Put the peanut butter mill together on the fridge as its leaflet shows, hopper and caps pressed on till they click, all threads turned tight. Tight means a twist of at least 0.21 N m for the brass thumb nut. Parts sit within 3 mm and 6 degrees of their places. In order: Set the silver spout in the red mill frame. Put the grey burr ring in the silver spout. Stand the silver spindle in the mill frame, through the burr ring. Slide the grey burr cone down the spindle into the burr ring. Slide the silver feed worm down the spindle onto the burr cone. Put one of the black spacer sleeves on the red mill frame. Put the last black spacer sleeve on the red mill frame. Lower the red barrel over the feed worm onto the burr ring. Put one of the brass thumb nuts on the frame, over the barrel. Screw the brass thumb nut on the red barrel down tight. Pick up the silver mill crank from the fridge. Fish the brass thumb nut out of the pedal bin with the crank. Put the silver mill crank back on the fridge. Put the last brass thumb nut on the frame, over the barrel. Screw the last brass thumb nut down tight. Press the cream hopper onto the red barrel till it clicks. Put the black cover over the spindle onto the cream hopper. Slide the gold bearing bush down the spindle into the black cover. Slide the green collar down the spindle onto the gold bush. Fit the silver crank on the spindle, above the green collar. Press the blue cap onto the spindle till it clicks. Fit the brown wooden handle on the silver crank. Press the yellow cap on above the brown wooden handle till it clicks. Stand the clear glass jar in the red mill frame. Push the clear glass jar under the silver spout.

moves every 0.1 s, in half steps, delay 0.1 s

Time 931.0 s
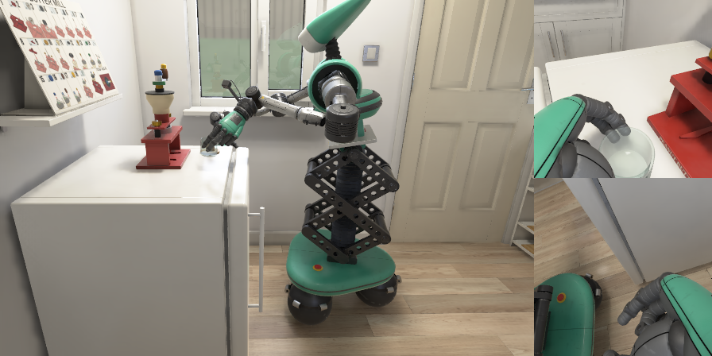C521 R470627664578563502466545418017t515524624i515570625m507543574r490541566l479539560e518570701 L454577535436577506510500599051t515486625i523420625m506419626r490457556l478458551e556552508

hold
hold
hold
hold
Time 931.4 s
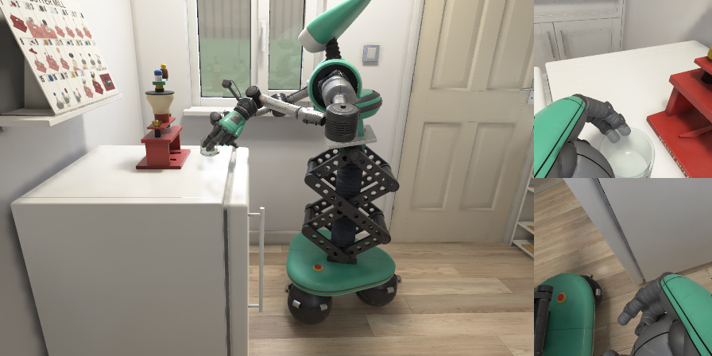C521 R470627664578563502466545418017t515524624i515570625m507543574r490541566l479539560e518570701 L454578535436577506510500599051t515486625i523420625m506419626r490457556l478458551e556552508

hold
L486498508500496497500
L470500514501492492500
L452498520501486489500
L445498521502484486500
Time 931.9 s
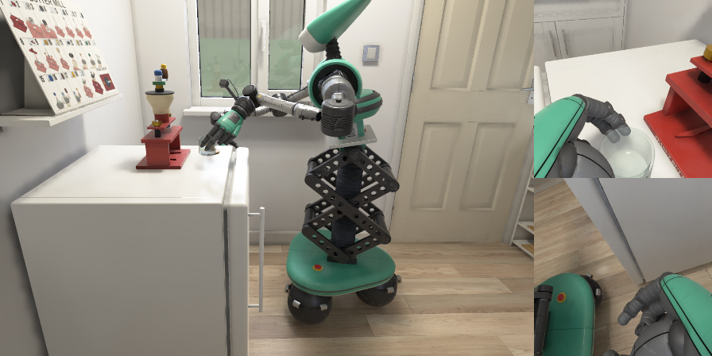C521 R470627664578563502466545418017t515524624i515570625m507543574r490541566l479539560e518570701 L451578537439579504507499600051t515486625i523420625m506419626r490457556l478458551e545539507

L449494520502484486500
L461496518501488489500
L477496513502494493500
hold
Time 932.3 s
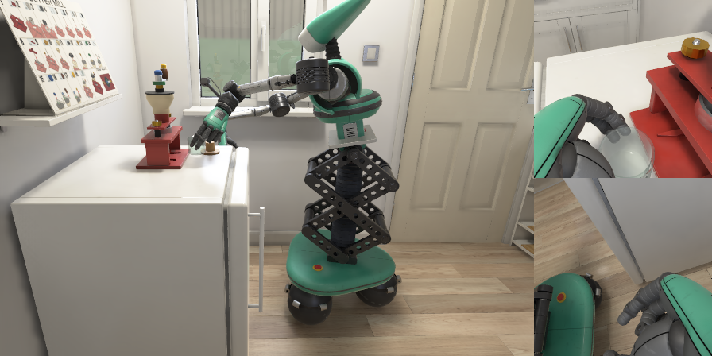C521 R470627664578563502466545418017t515524624i515570625m507543574r490541566l479539560e518570701 L441578540445583499496499600051t515486625i523420625m506419626r490457556l478458551e530518515

hold
hold
L486500501498500501500
L470500501496500501500
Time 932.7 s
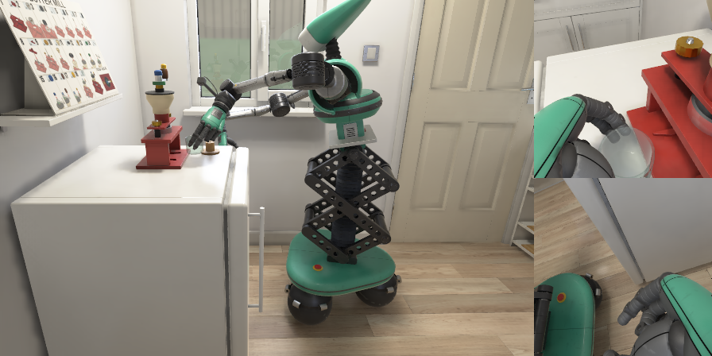C521 R470627664578563502466545418017t515524624i515570625m507543574r490541566l479539560e518570701 L440578541445584500496498600051t515486625i523420625m506419626r490457556l478458551e529517515

L462502500
L463502501497500500500
L467504500497500500500
L472506500496500501500
